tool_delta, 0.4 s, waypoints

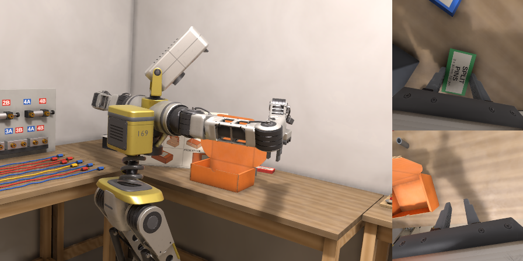R 330 366 1630, 5 98 21, 83 8 -56, 30. L -247 519 2312, 4 99 15, 97 0 -24, 56. Base. Camera 538, 1 17 99, 100 -7 0

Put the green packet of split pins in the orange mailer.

L505500469500500500496 B500500500
